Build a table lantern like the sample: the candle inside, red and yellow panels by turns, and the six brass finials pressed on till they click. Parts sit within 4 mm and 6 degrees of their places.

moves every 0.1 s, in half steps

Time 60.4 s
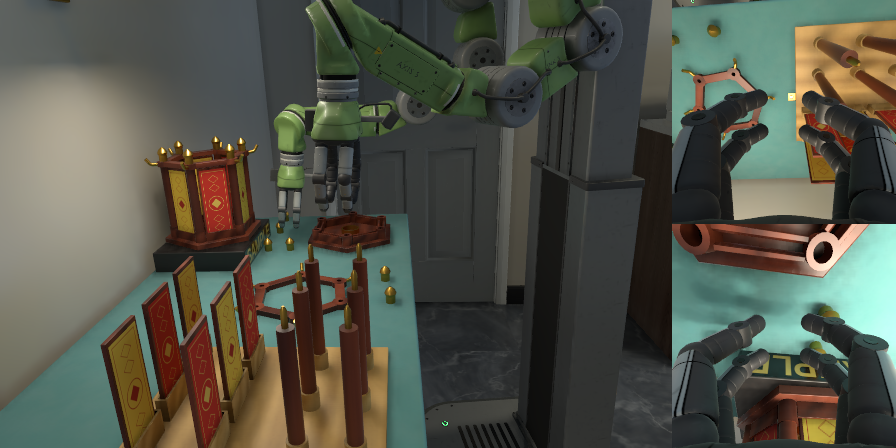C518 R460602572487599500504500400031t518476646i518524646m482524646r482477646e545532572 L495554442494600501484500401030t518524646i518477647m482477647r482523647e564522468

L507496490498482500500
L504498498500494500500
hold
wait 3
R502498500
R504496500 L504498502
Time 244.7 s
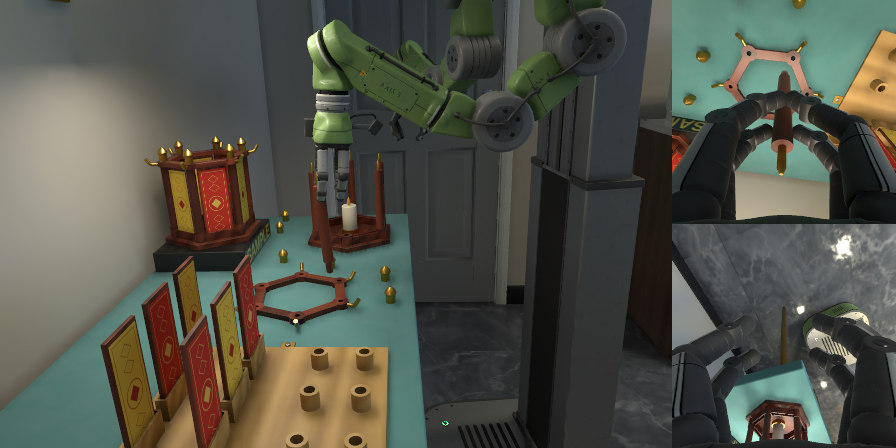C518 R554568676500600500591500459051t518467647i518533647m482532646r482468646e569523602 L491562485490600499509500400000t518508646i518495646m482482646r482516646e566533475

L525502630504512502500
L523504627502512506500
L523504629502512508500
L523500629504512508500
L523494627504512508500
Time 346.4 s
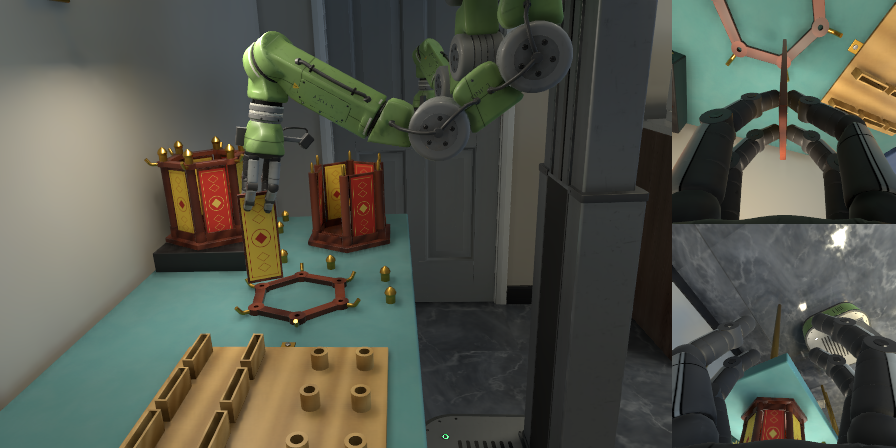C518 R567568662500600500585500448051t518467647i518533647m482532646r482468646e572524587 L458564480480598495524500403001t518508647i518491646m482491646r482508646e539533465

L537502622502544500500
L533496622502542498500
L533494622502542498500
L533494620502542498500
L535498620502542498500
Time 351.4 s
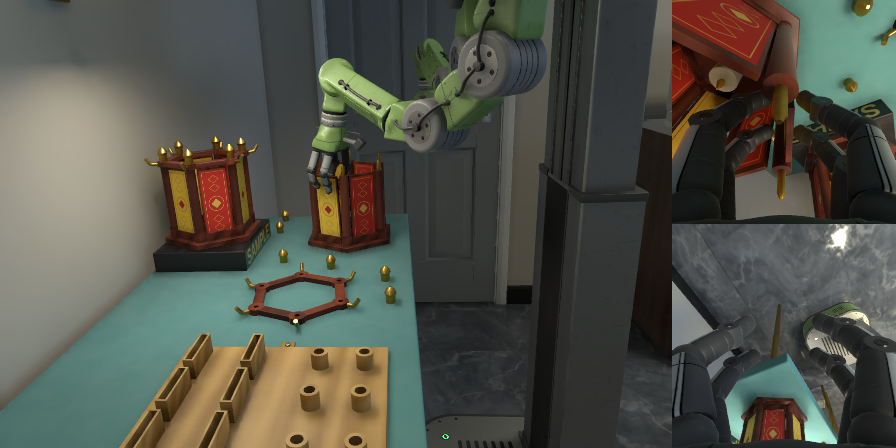C518 R567568662500600500585500448051t518467647i518533647m482532646r482468646e572524587 L487576557484598513439501421020t518518647i518482647m482482646r482517646e541535489

L502480498
L502460498
L502434498
L502418500500502500500
L499420508498514498500
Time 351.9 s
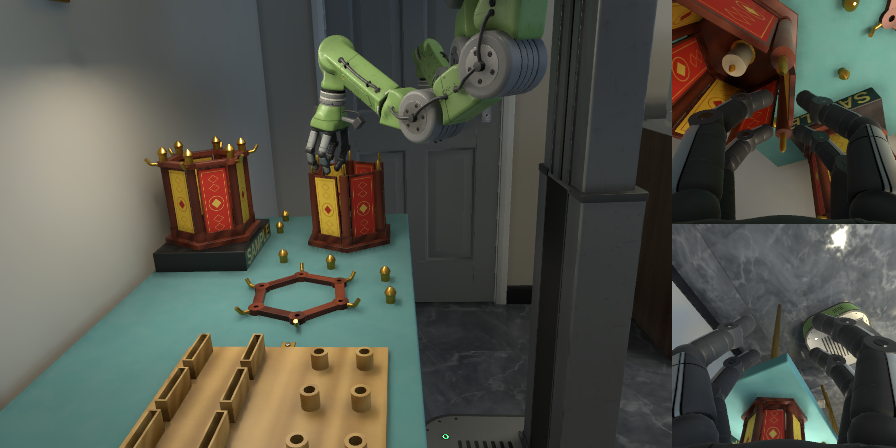C518 R567568662500600500585500448051t518467647i518533647m482532646r482468646e572524587 L487562558484598513438501422020t518518647i518482647m482482646r482518647e540530491

L493438517496528496500t500502500i500497500m500498501r500503500
L486462529492548495500t500508500i500492500m500492501r500508500
L483480539489562493500m500492500r500508500
L479488544487570493500
L479492544485572493500
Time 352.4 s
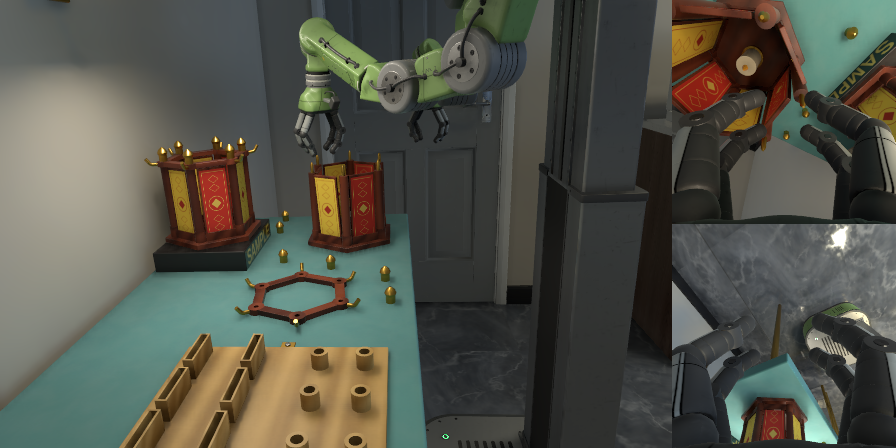C518 R567568662500600500585500448051t518467647i518533647m482532646r482468646e572524587 L483555567496600509408500460035t518526647i518475647m482474646r482525647e531518501

L483502543486572495500m500499500
L485512543488570499500
L490528533492558501500
L494536523494542500500
L499532510498524502500
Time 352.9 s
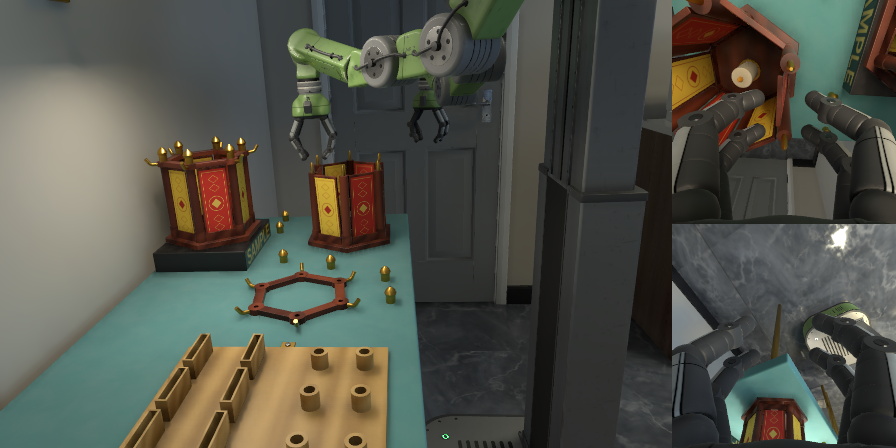C518 R567568662500600500585500448051t518467647i518533647m482532646r482468646e572524587 L480561576501600499400501510036t518526647i518474647m482474647r482526647e524506513

L500516502
L504506498
hold
hold
hold
L498508498
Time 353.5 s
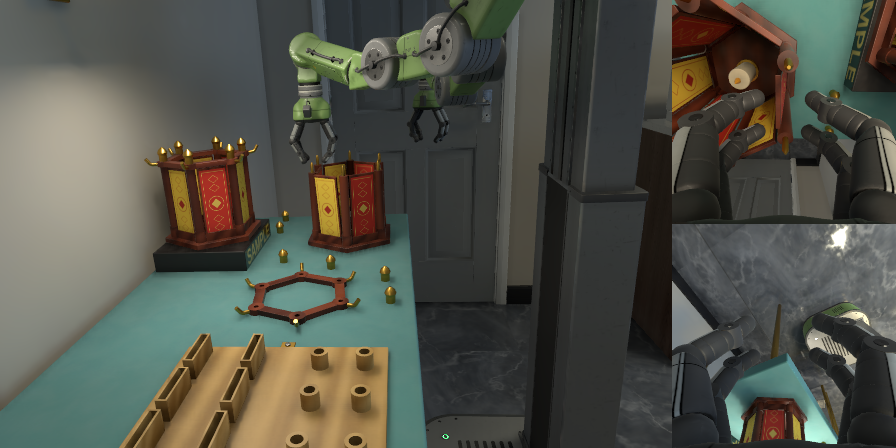C518 R567568662500600500585500448051t518467647i518533647m482532646r482468646e572524587 L480562576500600500401500511036t518526647i518474647m482474647r482526647e525507513

L496520498
L498532498
L502540498
L502538498
L502528498
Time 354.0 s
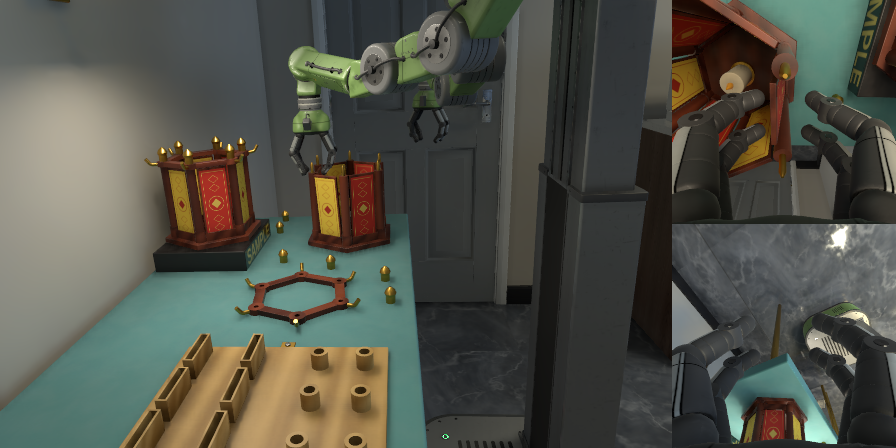C518 R567568662500600500585500448051t518467647i518533647m482532646r482468646e572524587 L479571577500600500401500511036t518526647i518474647m482474647r482526647e524510514

L502516498
hold
hold
Lt500496500i500503500m500503500r500497500
Lt500494500i500506500m500505500r500495500
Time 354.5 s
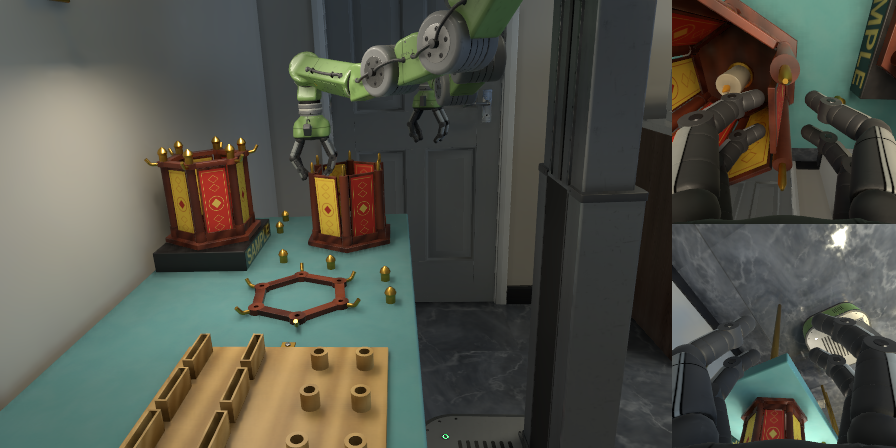C518 R567568662500600500585500448051t518467647i518533647m482532646r482468646e572524587 L479573577500600500401500511035t518526647i518475647m482474647r482525647e524510514

Lr500495500
Lt500494500i500506500m500505500r500495500
Lt500494500i500506500m500505500r500494500
Lt500494500i500506500m500505500
Lt500494500i500506500m500505500r500494500
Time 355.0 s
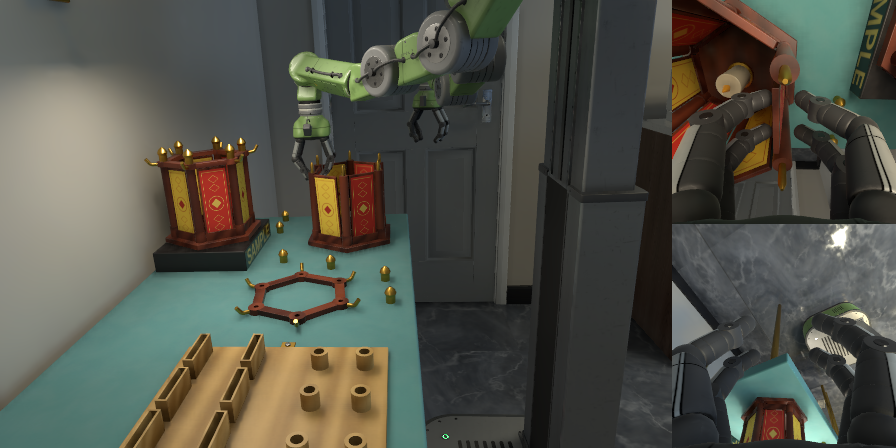C518 R567568662500600500585500448051t518467647i518533647m482532646r482468646e572524587 L479573577500600500401500511016t518516647i518483647m482482647r482518647e524510514

Lt500494500i500506500m500505500r500494500
Lt500494500i500506500m500505500r500494500
Lt500494500i500506500m500505500r500494500
Lt500494500i500506500m500505500r500494500
Lt500499499i500501499m500505500r500494499
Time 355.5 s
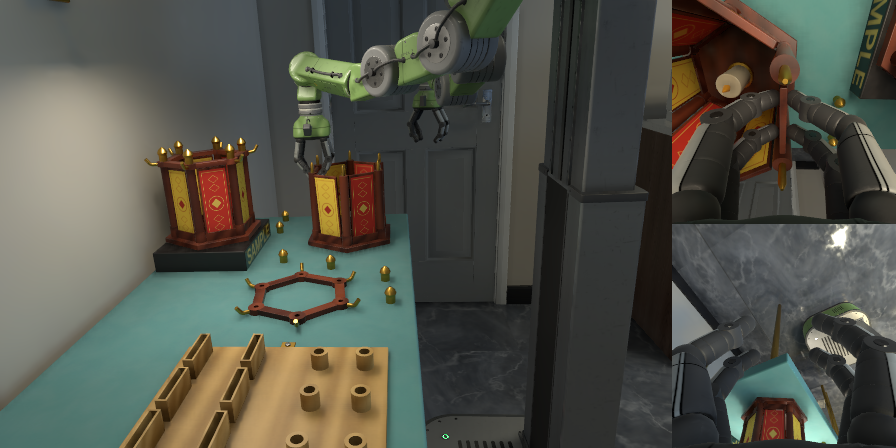C518 R567568662500600500585500448051t518467647i518533647m482532646r482468646e572524587 L479573577500600500401500511003t518508648i518489648m482488647r482510647e524510514

Lt500500499m500505500r500494500
Lt500494498i500508497m500504498r500495498
Lt500489496i500514495m500510495r500490495
Lt500486494i500520492m500516492r500484491
Lt500487494i500521491m500517492r500483491
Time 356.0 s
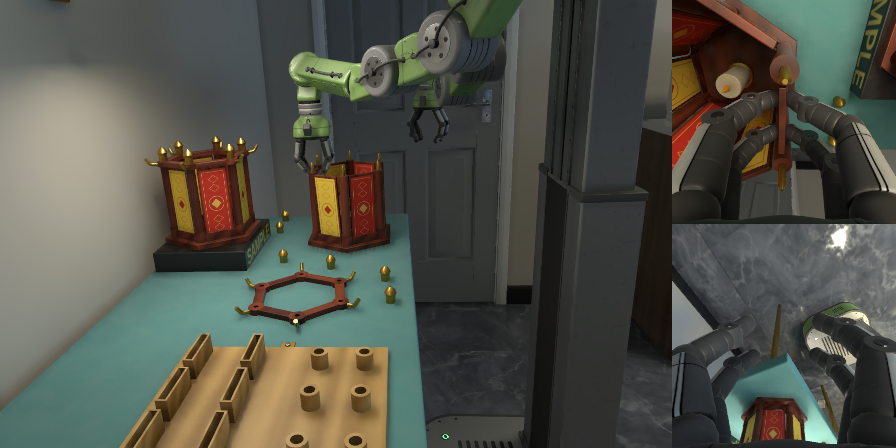C518 R567568662500600500585500448051t518467647i518533647m482532646r482468646e572524587 L479573577500600500401500511001t518507647i518490647m482490646r482507647e524510514

L502494498r500484492
L502492498i500519491
hold
hold
L504500496
L504504498
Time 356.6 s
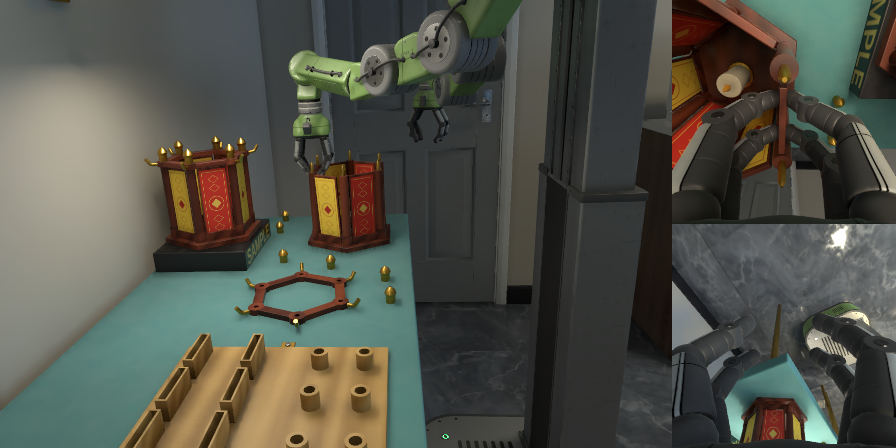C518 R567568662500600500585500448051t518467647i518533647m482532646r482468646e572524587 L479572577500600500401500511000t518507647i518490647m482490646r482507647e524510514

L502504498
L502502498
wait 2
Lt500493497i500510496m500508496r500492496
Lt500499500i500501500m500501500r500499500
Lt500501500i500499500m500499500r500501500
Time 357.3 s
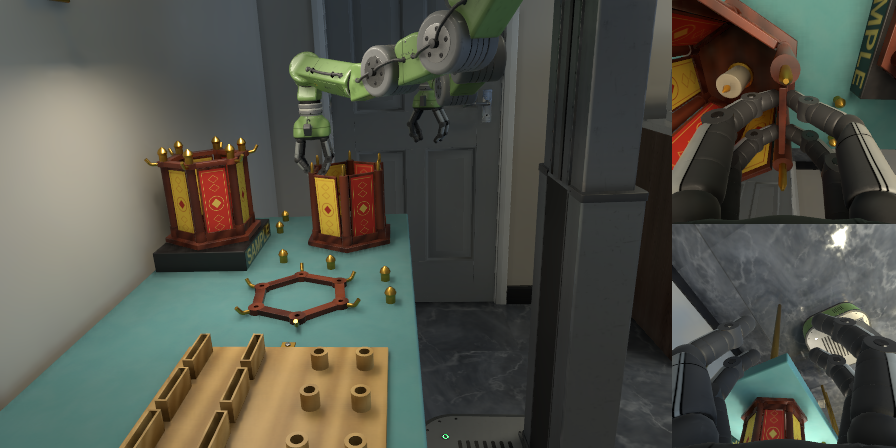C518 R567568662500600500585500448051t518467647i518533647m482532646r482468646e572524587 L479573577500600500401500511002t518508647i518489648m482489647r482508647e524510514

Lt500502500i500499500m500498500r500501500
Lt500502500i500498500m500498500r500502500
Lt500503500i500498500m500497500r500503500
Lt500509499i500493499m500492500r500508500
Lm500493500r500508500
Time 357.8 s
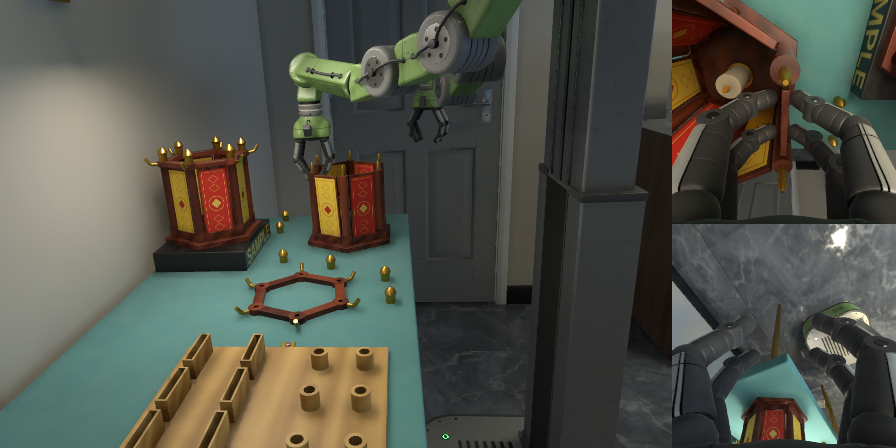C518 R567568662500600500585500448051t518467647i518533647m482532646r482468646e572524587 L479573577500600500401500511013t518514647i518485647m482484647r482513647e524511514

Li500495499m500496500
hold
Lm500501500
hold
L502490498
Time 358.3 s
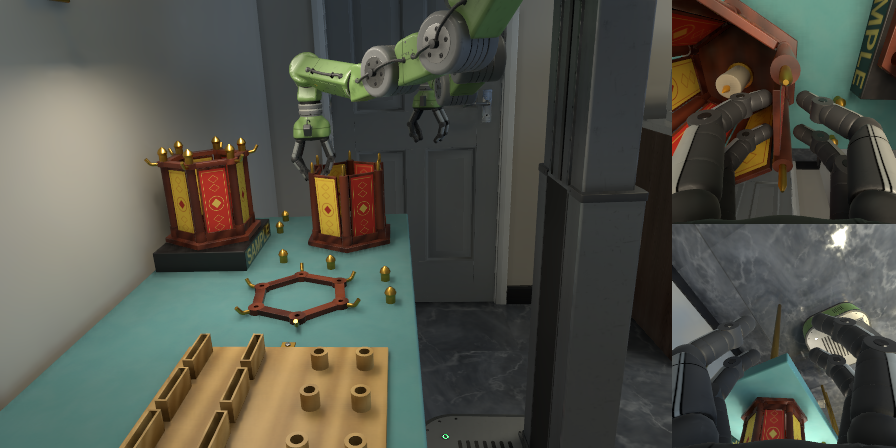C518 R567568662500600500585500448051t518467647i518533647m482532646r482468646e572524587 L479573577500600500401500511021t518518646i518481647m482482647r482518647e524511514

L502474498
L502450498
L504426496
L503422484500496500500t500505500i500495500m500494500r500506500
L503438462500492498500t500506500
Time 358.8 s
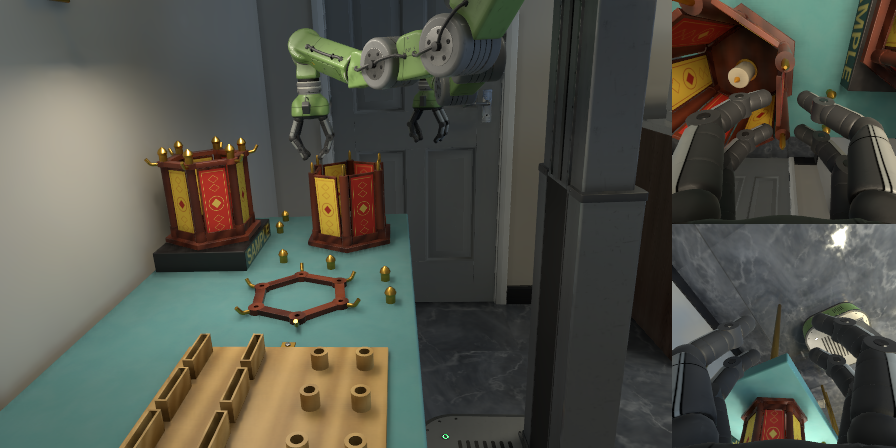C518 R567568662500600500585500448051t518467647i518533647m482532646r482468646e572524587 L479559575499600500400499510025t518521646i518480647m482480647r482520647e525507513

L501466432500484498500t500505500i500495500
L497494400500474500500
L491520378500466500500
Re500502502 L487536373500464498500e520546418
L483548375498462498500
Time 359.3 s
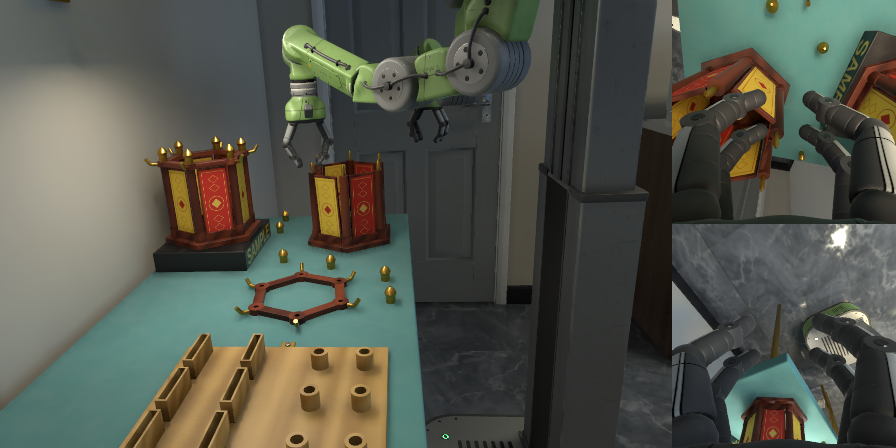C518 R567568662500600500585500448051t518467647i518533647m482532646r482468646e572525587 L477560548500600502401500484032t518524646i518476647m482476647r482524647e529516496

L479558379496460498500
L477562383496460500500
L477562383498462500500
L479560381500462500500
L479556379498462500500
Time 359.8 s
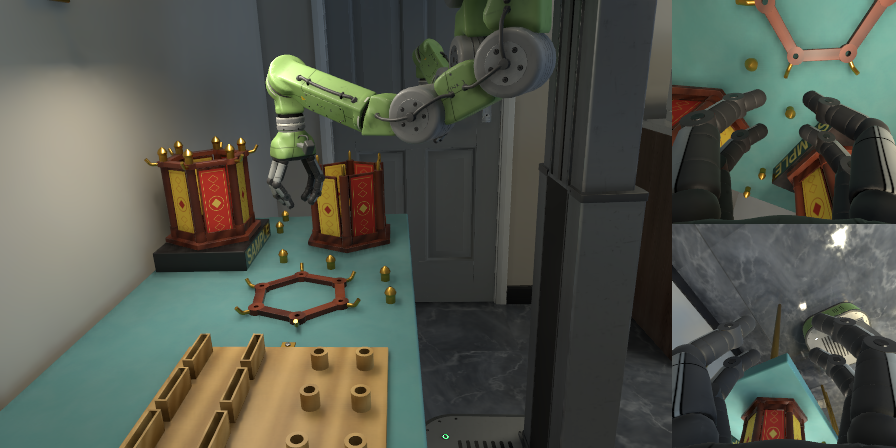C518 R567568662500600500585500448051t518467647i518533647m482532646r482468646e572525587 L471576518500600501413500451032t518524646i518476647m482476647r482524647e534528478

L479556381498460500500
L479558383498462500500
L480560385498462500500
L480558385498462500500
L479554383500462500500
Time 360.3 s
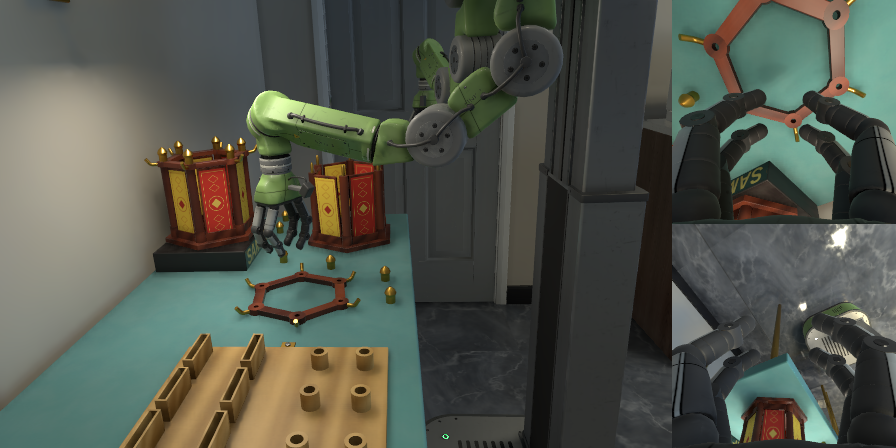C518 R567568662500600500585500448051t518467647i518533647m482532646r482468646e572525587 L465591488500600500435500424032t518524646i518476647m482476647r482524647e538536467

L479548383500462502500
L483546401498468502500
L489550431498478500500
L493542462498488500500
L499524484
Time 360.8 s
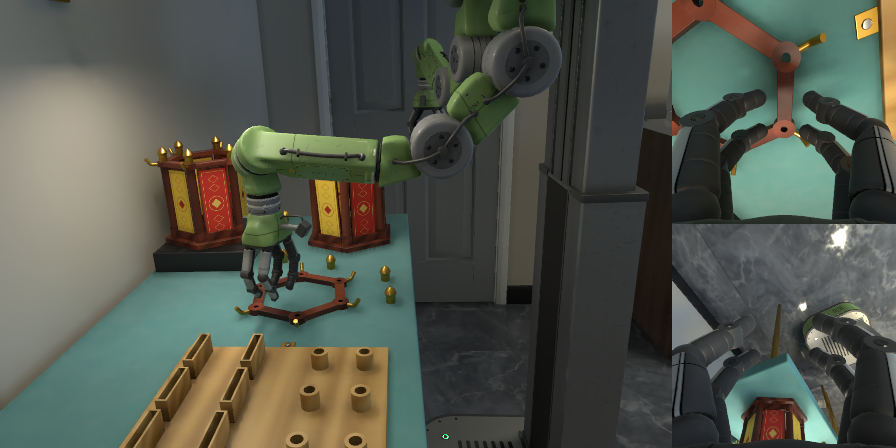C518 R567568662500600500585500448051t518467647i518533647m482532646r482468646e572525587 L461603470500600500452500412032t518524646i518476647m482476647r482524647e538540461

L500508496
hold
hold
hold
L505492510500504500500t500502500i500498500m500498500r500502500
L508484525500510500500
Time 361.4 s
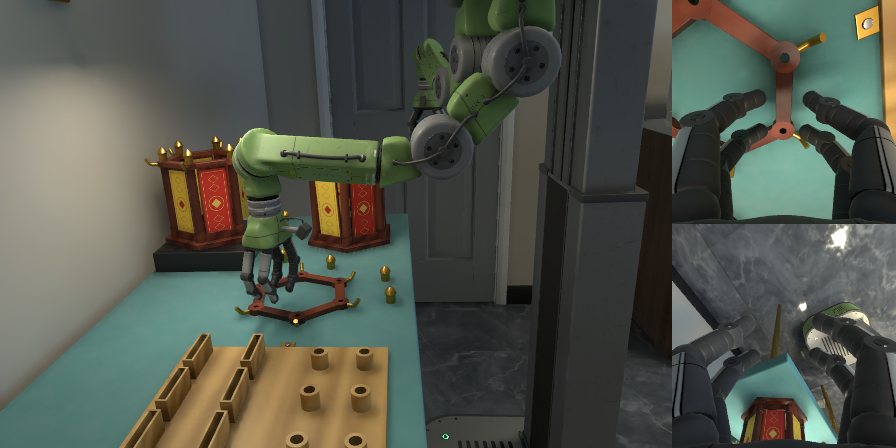C518 R567568662500600500585500448051t518467647i518533647m482532646r482468646e572525587 L461603470500600499451499413033t518524646i518476647m482476647r482524647e538540461

L512470553500518500500
L516458577500526500500
L521450597500532500500
L524444605502534500500
L524442607502536500500
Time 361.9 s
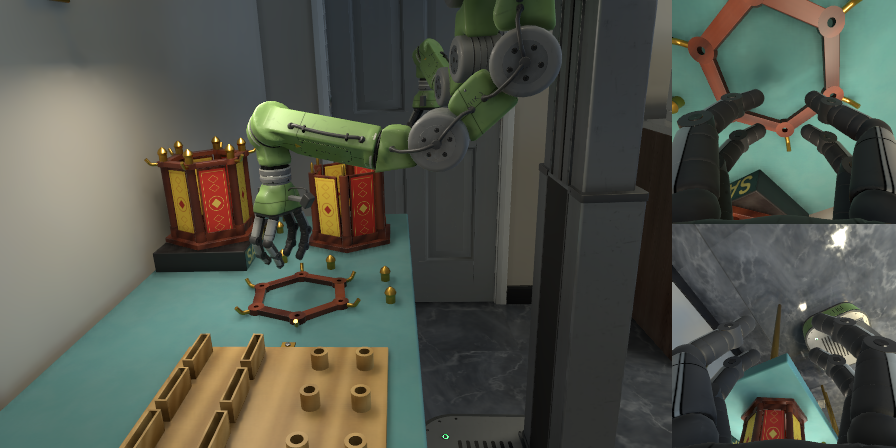C518 R567568662500600500585500448051t518467647i518533647m482532646r482468646e572525587 L465593491499600499432499426036t518526646i518474647m482474647r482526647e539537467

L524442605502536500500
L524440607502536498500
L524440607502536498500
L524440607500536500500
L524442605500536500500
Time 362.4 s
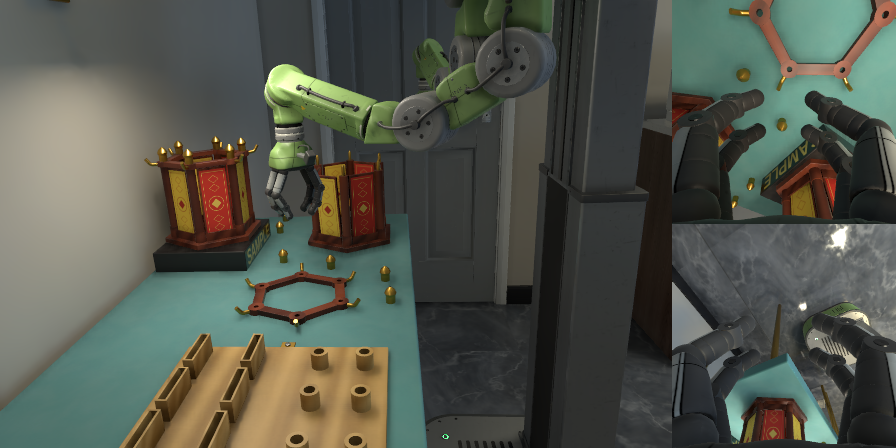C518 R567568662500600500585500448051t518467647i518533647m482532646r482468646e572525587 L471578519499600499412499452036t518526646i518474647m482474647r482526647e535530478

L522440605502534500500
L522438605504534500500
L522438605504536500500
L520440607502536500500
L518448611502536500500
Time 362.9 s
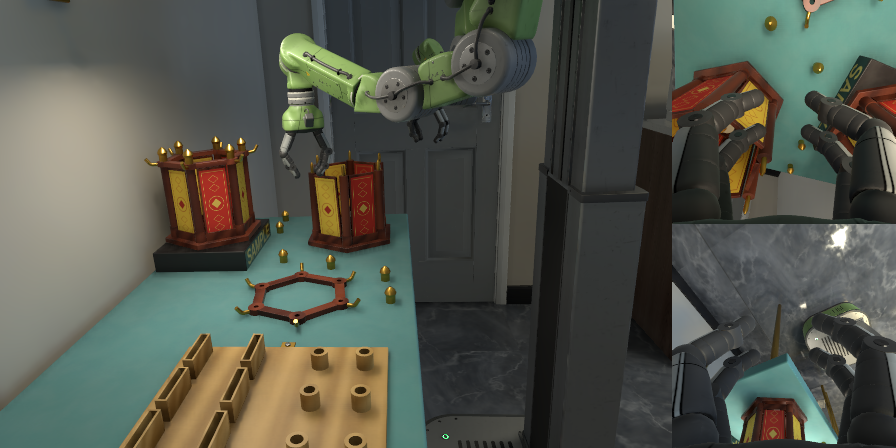C518 R567568662500600500585500448051t518467647i518533647m482532646r482468646e572525587 L476562547499600500402499482036t518526646i518474647m482474647r482526647e529519494

L516460613502536500500
Re500502502 L514476611502532500500e482440578
L510494604500528500500e483444573
L508516576500520500500
L503530544502512500500
